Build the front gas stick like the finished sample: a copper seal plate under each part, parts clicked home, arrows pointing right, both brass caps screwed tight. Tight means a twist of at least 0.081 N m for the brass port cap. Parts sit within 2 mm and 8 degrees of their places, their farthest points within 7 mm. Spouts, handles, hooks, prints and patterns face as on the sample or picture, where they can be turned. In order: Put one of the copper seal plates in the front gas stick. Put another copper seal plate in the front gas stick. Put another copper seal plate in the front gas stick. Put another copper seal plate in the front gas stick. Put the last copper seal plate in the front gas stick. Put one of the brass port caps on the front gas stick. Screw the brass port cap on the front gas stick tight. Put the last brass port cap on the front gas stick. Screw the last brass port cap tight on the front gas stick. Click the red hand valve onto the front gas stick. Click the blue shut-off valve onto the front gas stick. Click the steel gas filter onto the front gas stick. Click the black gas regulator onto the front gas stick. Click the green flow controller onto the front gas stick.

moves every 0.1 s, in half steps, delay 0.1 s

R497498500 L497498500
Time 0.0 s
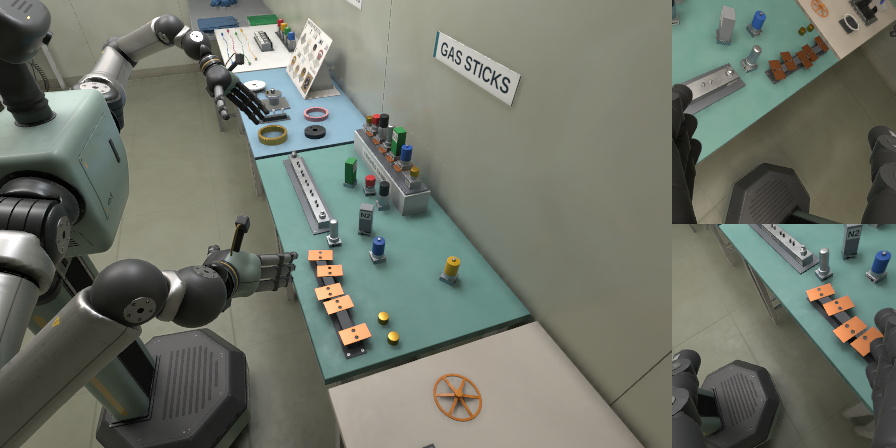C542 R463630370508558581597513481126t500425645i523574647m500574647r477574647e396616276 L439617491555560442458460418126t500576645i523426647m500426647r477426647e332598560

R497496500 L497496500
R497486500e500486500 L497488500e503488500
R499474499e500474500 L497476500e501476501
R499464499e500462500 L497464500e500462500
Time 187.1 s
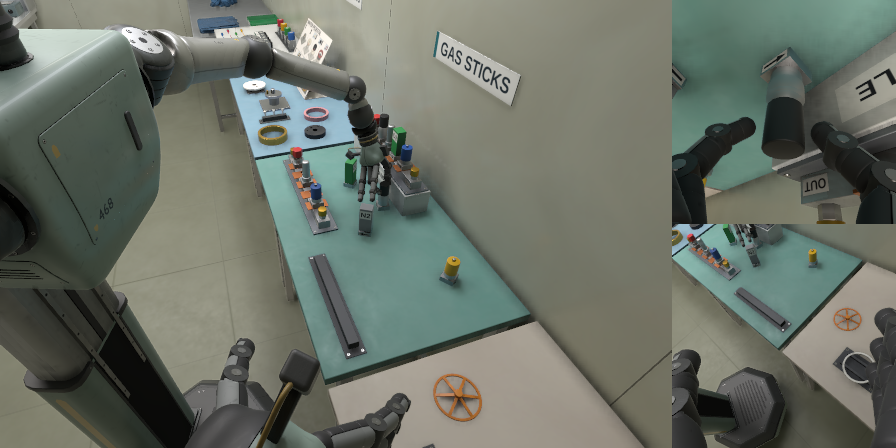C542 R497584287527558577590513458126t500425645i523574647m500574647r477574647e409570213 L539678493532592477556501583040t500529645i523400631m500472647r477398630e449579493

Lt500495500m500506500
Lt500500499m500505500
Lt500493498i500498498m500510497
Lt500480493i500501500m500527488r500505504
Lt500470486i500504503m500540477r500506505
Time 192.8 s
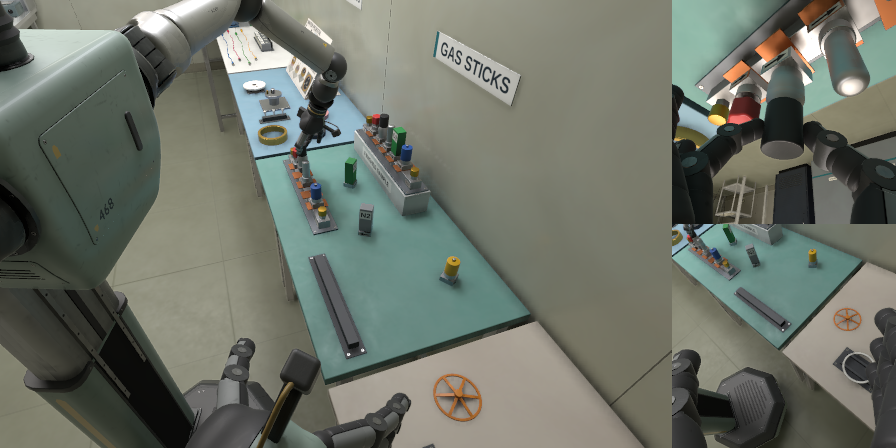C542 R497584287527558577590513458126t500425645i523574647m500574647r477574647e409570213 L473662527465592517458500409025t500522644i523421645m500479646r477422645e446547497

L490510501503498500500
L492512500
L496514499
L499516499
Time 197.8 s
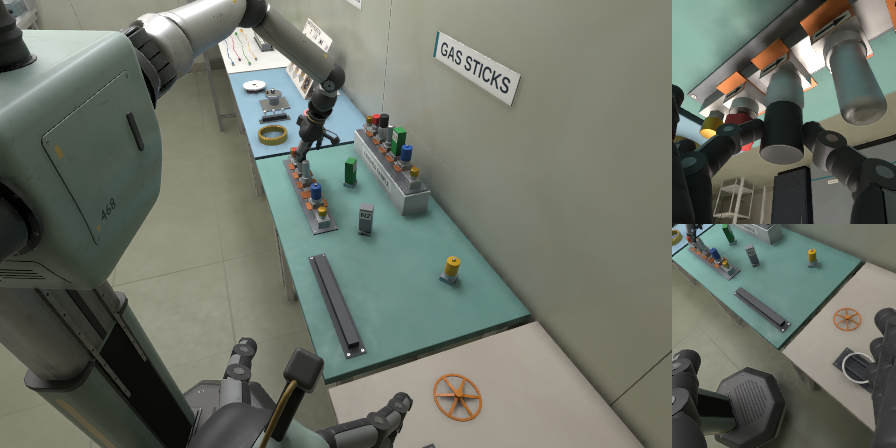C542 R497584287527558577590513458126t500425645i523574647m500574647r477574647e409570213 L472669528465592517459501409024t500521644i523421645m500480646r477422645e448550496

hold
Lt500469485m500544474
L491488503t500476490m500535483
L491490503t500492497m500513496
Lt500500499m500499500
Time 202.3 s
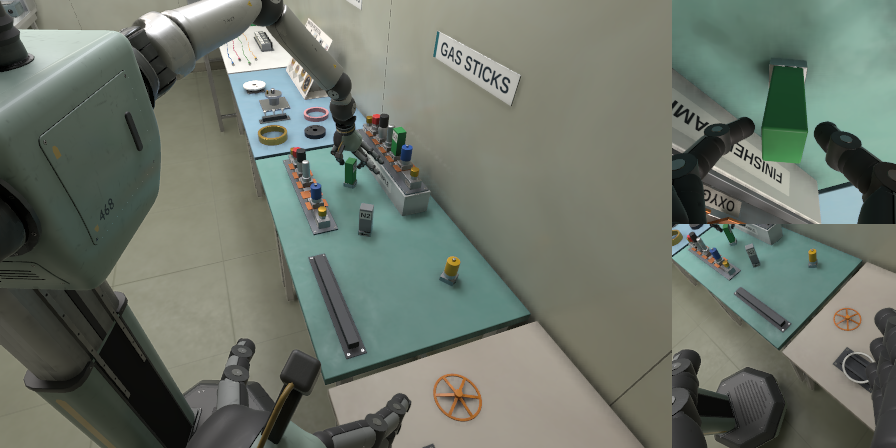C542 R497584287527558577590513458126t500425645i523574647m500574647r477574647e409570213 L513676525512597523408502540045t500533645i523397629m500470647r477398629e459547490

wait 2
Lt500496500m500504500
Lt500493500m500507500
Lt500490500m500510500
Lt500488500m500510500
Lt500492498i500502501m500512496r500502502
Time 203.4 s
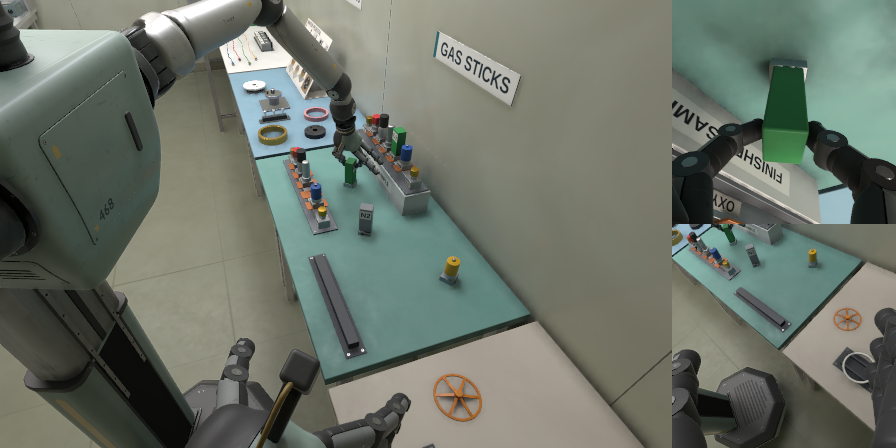C542 R497584287527558577590513458126t500425645i523574647m500574647r477574647e409570213 L513677525512597523408502540024t500522644i523401632m500480646r477402632e459548490

L496466499500502500500t500471485i500506505m500544472r500507505
L489450494500520500500i500507505r500507505
L473444484501548499500t500471485r500507504
L459452476501572499500i500503502r500507504e438450519
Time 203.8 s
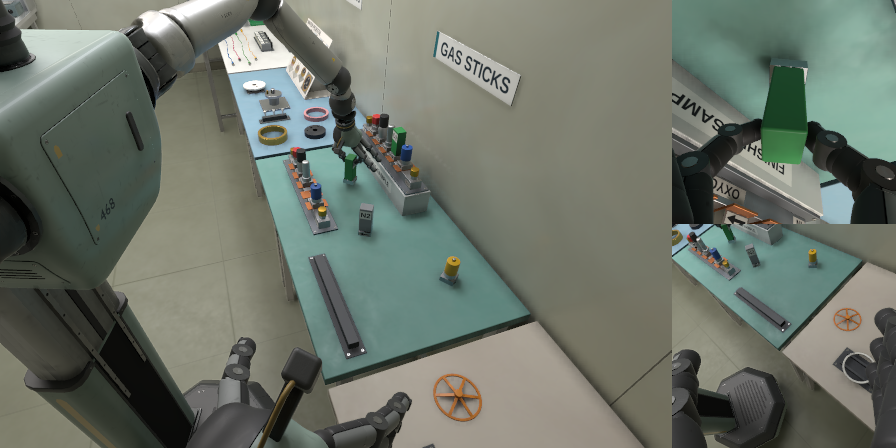C542 R497584287527558577590513458126t500425645i523574647m500574647r477574647e409570213 L512670524514597521413502550023t500521644i523410639m500480646r477410639e452541493

L452462471501584499500i500503502r500506504e445452512
L452468471500590500500i500503502r500507503e462452501
L453470470500594500500e479452493
L453472470500594500500e490454487
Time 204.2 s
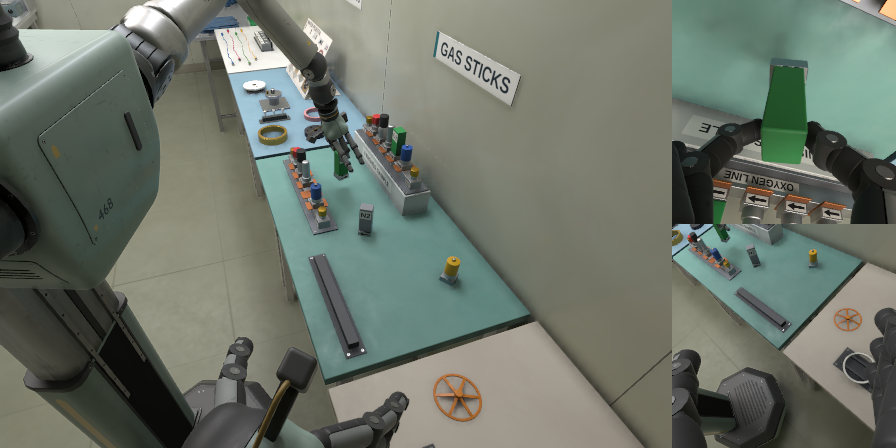C542 R496584287527558577590513458126t500425645i523574647m500574647r477574647e409570213 L504664518524597511452502587023t500521644i523413641m500480646r477417643e443533494

L453472470501592499500r500503501e500458483
L453474470501594499500e510466482
L453476470500592500500e517474480
L455482469500592500500e526480480
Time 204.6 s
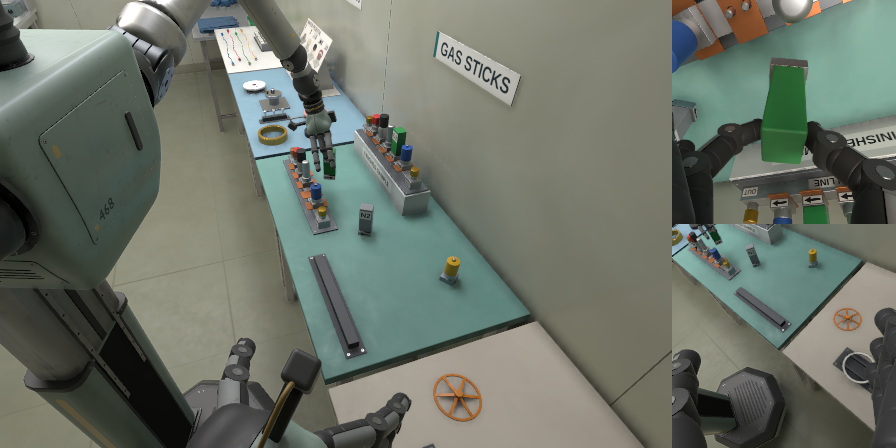C542 R497584287527558577590513458126t500425645i523574647m500574647r477574647e409570213 L494659511525597493519502598023t500521644i523414642m500480646r477422645e443523491

L454490467500594500500e531488480
L458498469500590500500e540498480
L461508472500582500500e544504479
L469510477500566500500
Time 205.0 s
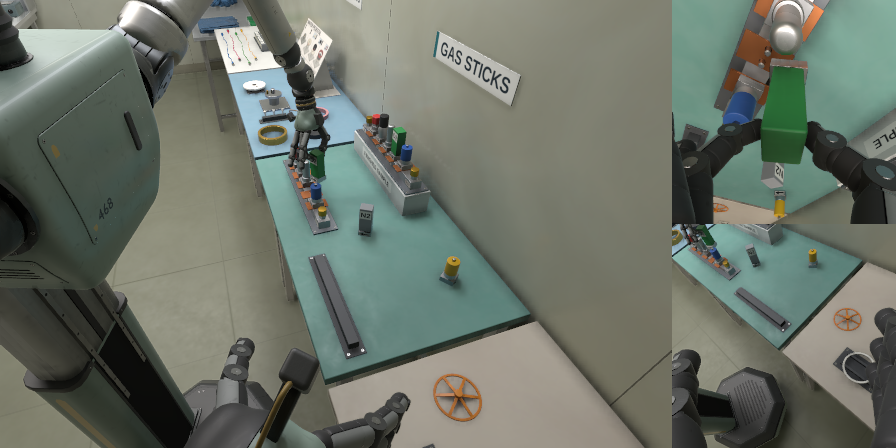C542 R497584287527558577590513458126t500425645i523574647m500574647r477574647e409570213 L484658504513597477581503558023t500521644i523414642m500480646r477422645e451521486

L476508481500548500500
L484504490500526500500
L490500496500510500500
L496496499
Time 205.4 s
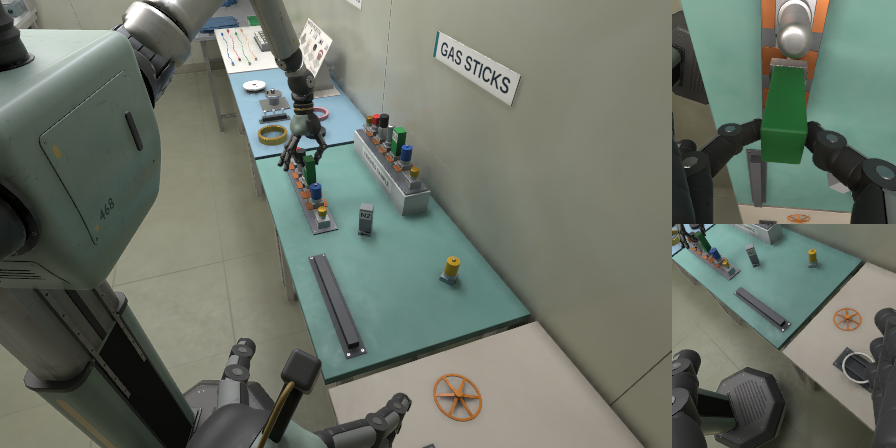C542 R497584287527558577590513458126t500425645i523574647m500574647r477574647e409570213 L480660501506597475595503531023t500521644i523414642m500480646r477422645e455522484

hold
hold
L501508496
L504520493500498503500
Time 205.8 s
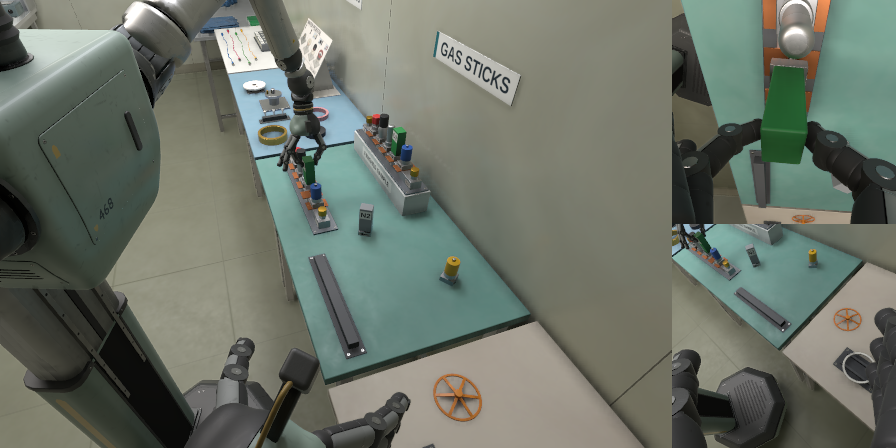C542 R497584287527558577590513458126t500425645i523574647m500574647r477574647e409570213 L480661500505597475595503531023t500521644i523414642m500480646r477422645e456522484

L503524494
L500518500
L499514501
L497512500
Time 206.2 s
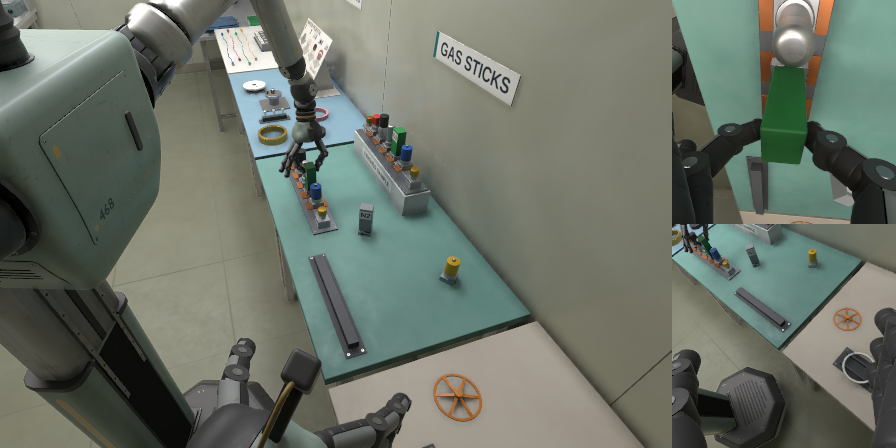C542 R497584287527558577590513458126t500425645i523574647m500574647r477574647e409570213 L481666500504597475595504531023t500521644i523414642m500480646r477422645e457526485

L497506497
hold
hold
hold
hold
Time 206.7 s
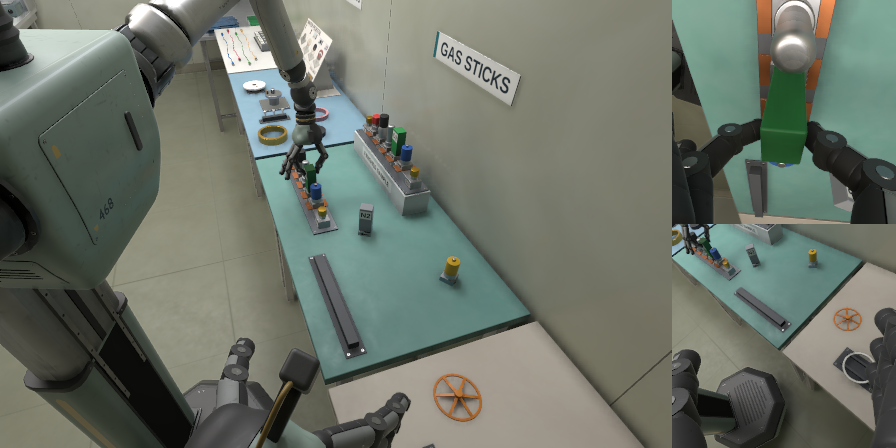C542 R497584287527558577590513458126t500425645i523574647m500574647r477574647e409570213 L481667500504597475595504531023t500521644i523414642m500480646r477422645e457528486

hold
L496496499
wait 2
L499504499
L499510499
L497514500
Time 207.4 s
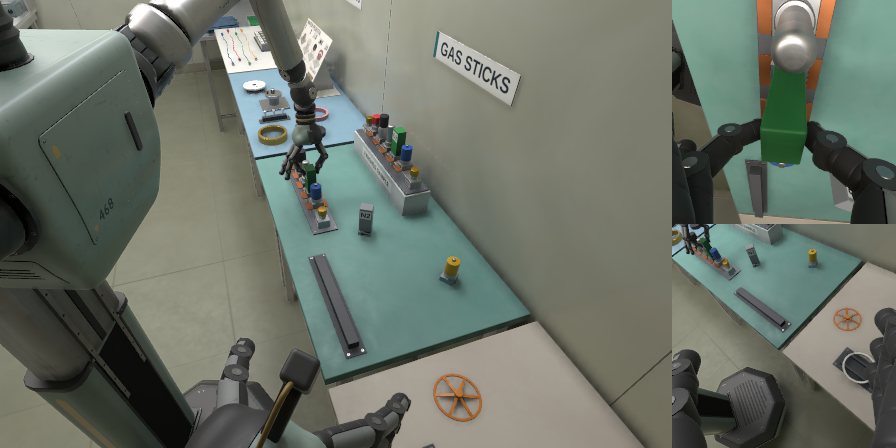C542 R497584287527558577590513458126t500425645i523574647m500574647r477574647e409570213 L481667500505597475595504531023t500521644i523414642m500480646r477422645e457528486

L497520500
L496522499
L496526499
hold
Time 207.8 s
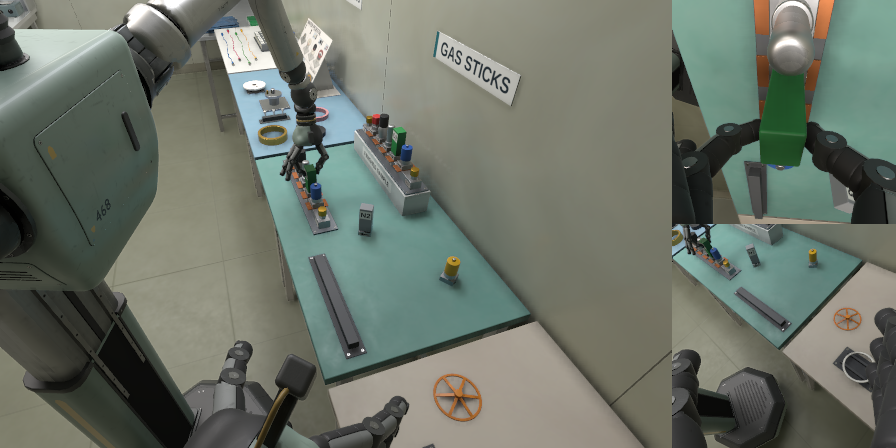C542 R496584286527558577590513458126t500425645i523574647m500574647r477574647e409570213 L481668500505597475595503531022t500520643i523414642m500480645r477422645e457530487

hold
L494514500
L494504500
L494496500
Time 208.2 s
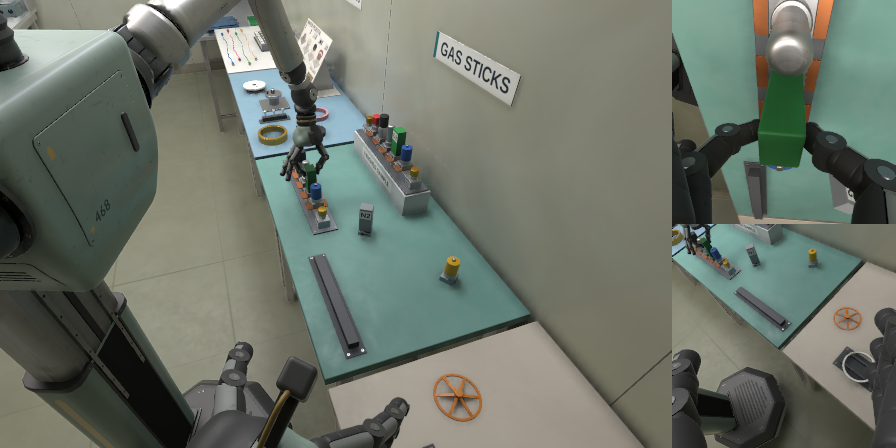C542 R497585286527558577590513458126t500425645i523574647m500574647r477574647e409570213 L481668500505597475595504531023t500520642i523414642m500479645r477422645e457529486

L494488497
L494488497e506492494
hold
hold
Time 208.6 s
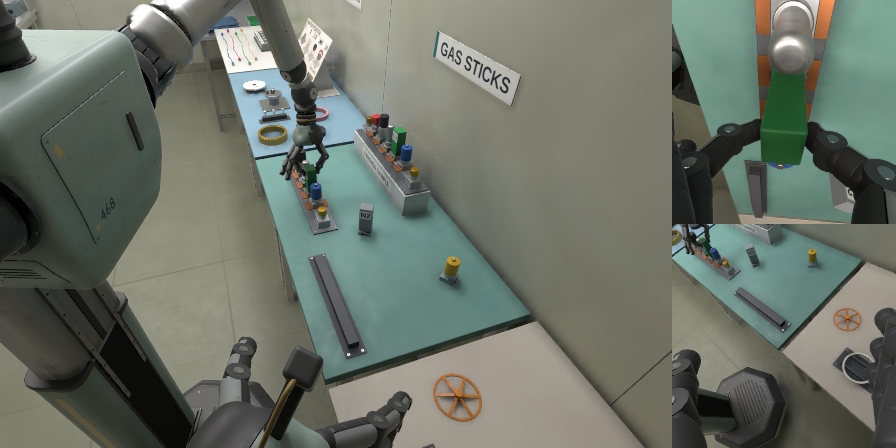C542 R497584287527558577590513458126t500425645i523574647m500574647r477574647e409570213 L481668500504597474595504531023t500521643i523414642m500480645r477422645e457528486

L497488497t500470485i500499499
L497492497t500477490m500535482
Lt500492497i500499500m500513495
L497494497t500501500m500500501
Li500501501m500499500
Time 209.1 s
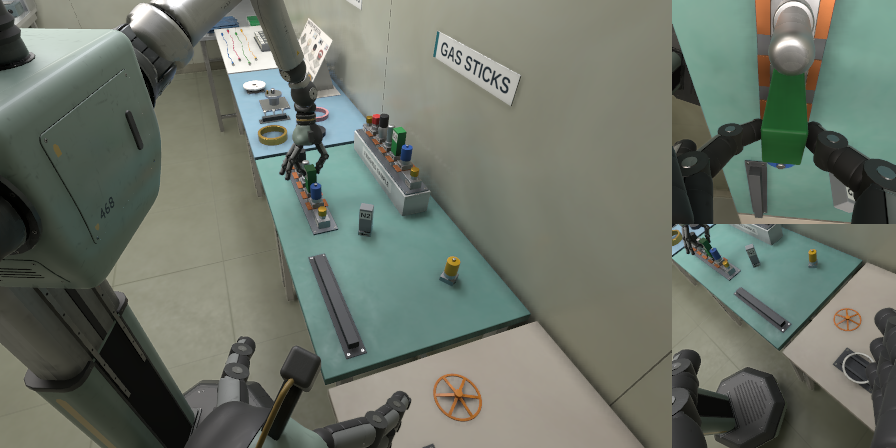C542 R497584287527558577590513458126t500425645i523574647m500574647r477574647e409570213 L481668500504597475595504531024t500522644i523413641m500480646r477422645e458528486

hold
L499496499t500499499m500499499
L499492499t500502499i500499500m500497499r500498499
L497478500t500507500i500495496m500492500r500491495
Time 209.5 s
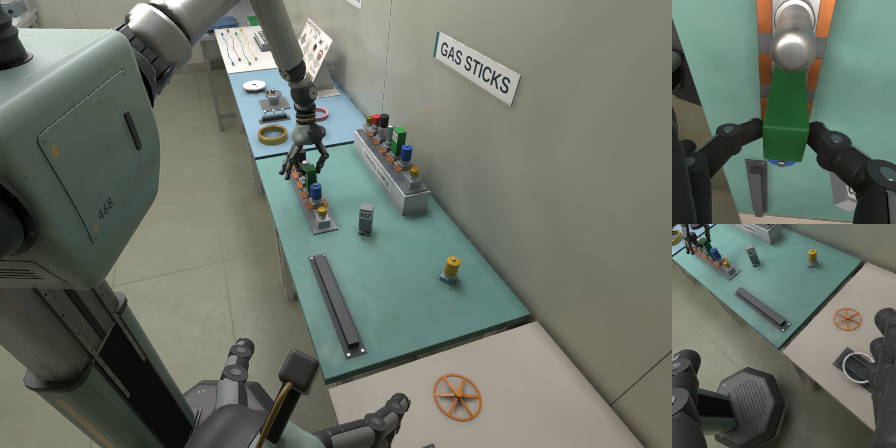C542 R497584287527558577590513458126t500425645i523574647m500574647r477574647e409570213 L481667500504597475595504531028t500524644i523414642m500478646r477422645e458528486

L494460500t500509501i500495497m500492501r500486493
L492434500500496497500t500506501i500488491r500482490
L484416504501486496500t500503501i500489492r500488492
L460426511506460489500i500492494r500490492e441430488
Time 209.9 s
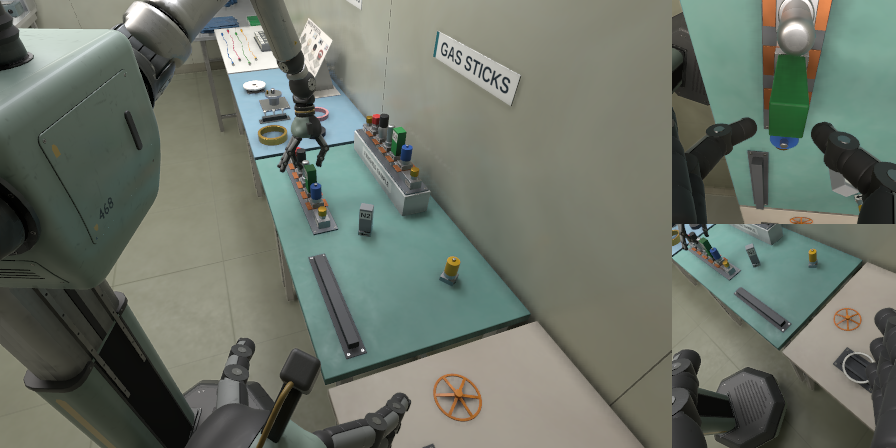C542 R497584287527558577590513458126t500425645i523574647m500574647r477574647e409570213 L480659500505597475595503532042t500531644i523410640m500471646r477408638e455520483

L438450517509436480500r500496496e419440498
L425472518511424477500i500496496r500497498e415456505
L422488521514420477500i500496496e426470505
L424496519520418480500r500496497e442480504
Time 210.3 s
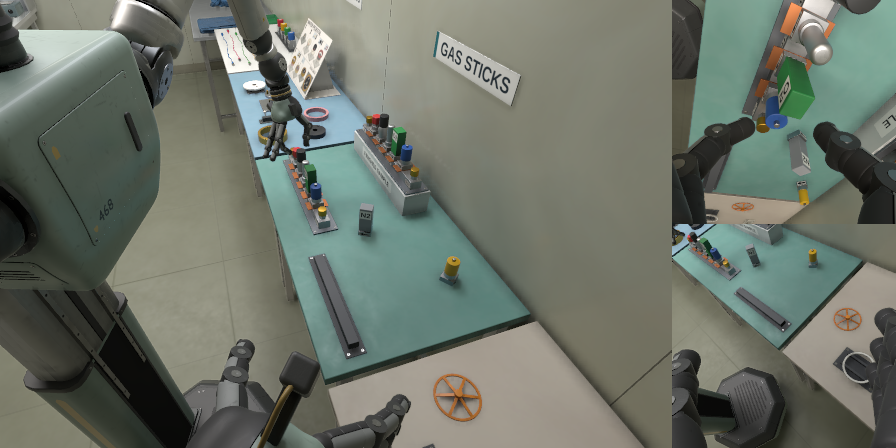C542 R497584287527558577590513458126t500425645i523574647m500574647r477574647e409570213 L470647503525596488573490567044t500532645i523403634m500470647r477403634e439507482

L429496517521420485500i500498498r500495496e458488503
L436494515520426489500i500497498e473492501
L446496514518436493500e487498501
L458498511516454496500e497502503
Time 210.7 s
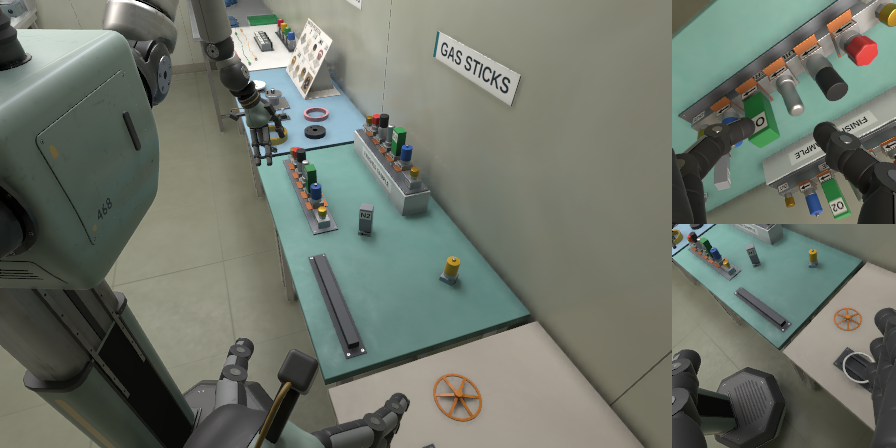C542 R497584287527558577590513458126t500425645i523574647m500574647r477574647e409570212 L455646507535592520521471593044t500532645i523404635m500470647r477399630e429504483

L470498507511470497500i500496497
L484500504506484500500i500496496
L494500503i500496496
hold
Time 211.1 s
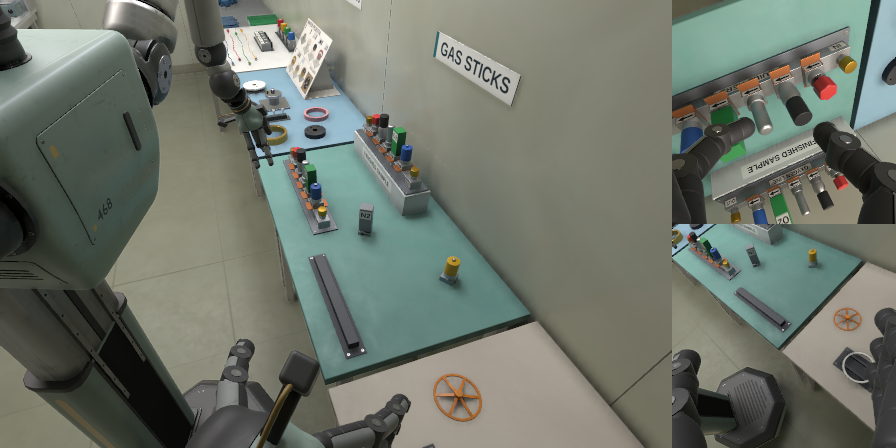C542 R497584287527558577590513458126t500425645i523574647m500574647r477574647e409570213 L448646509529588536497463593044t500532645i523401632m500470647r477397629e429504484

hold
Li500499499
hold
hold
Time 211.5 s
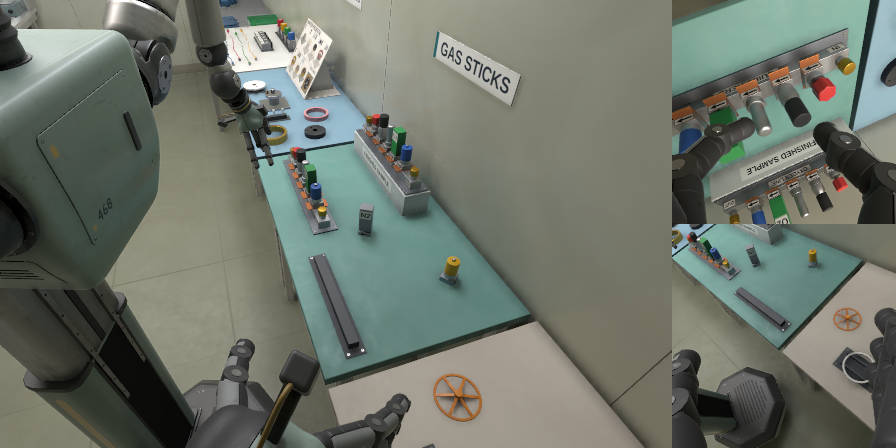C542 R497584287527558577590513458126t500425645i523574647m500574647r477574647e409570213 L448646509529589536497463593044t500532645i523398629m500470647r477397629e429504483

L499500501
hold
hold
hold
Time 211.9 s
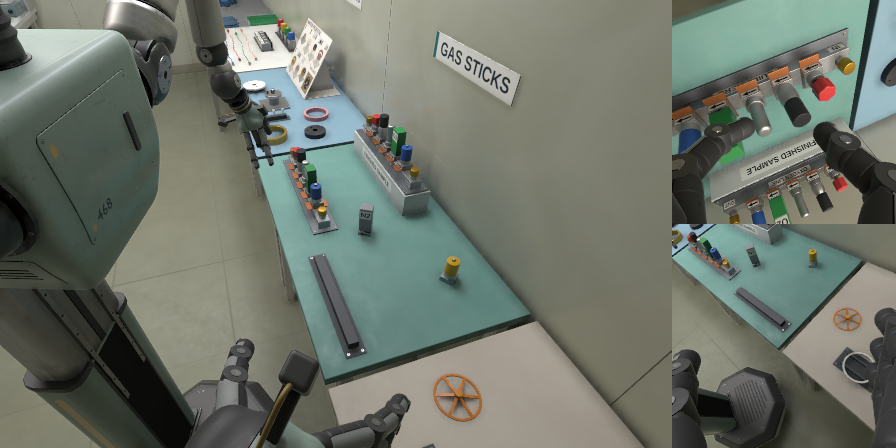C542 R497584287527558577590513458126t500425645i523574647m500574647r477574647e409570213 L448646510529589536497463593044t500532645i523398629m500470647r477397629e429504483

done
